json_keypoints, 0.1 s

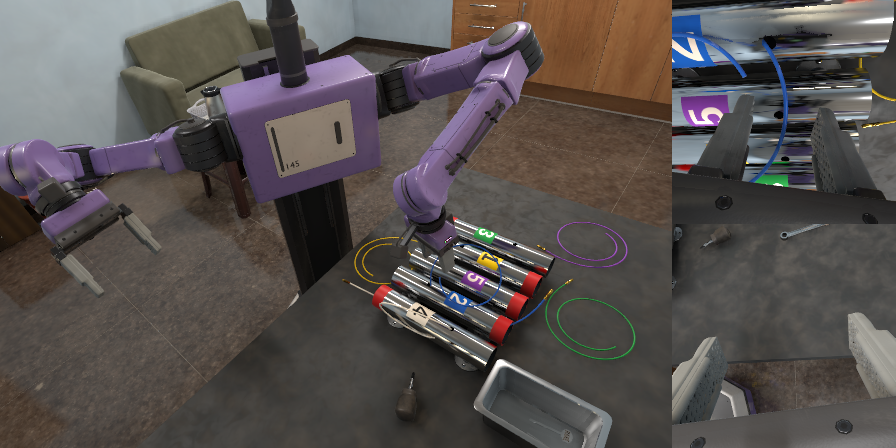R 410 -393 309, 58 40 -71, 57 -82 0, 94. L 439 151 102, -6 23 -97, -97 -24 0, 46. Base. Camera 959 -167 737, -74 17 -65, 33 94 -13
{"right": {"points": [340.3, -441.6, 393.2, 377.6, -346.4, 308.3, 442.9, -439.8, 308.8]}, "left": {"points": [445.9, 123.5, 218.3, 406.9, 143.3, 101.9, 470.7, 159.0, 101.7]}, "base": [0.0, 0.0, 0.000]}

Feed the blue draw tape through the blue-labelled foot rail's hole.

{"left": {"points": [446.0, 123.4, 222.2, 407.0, 143.2, 105.8, 470.8, 158.9, 105.6]}}
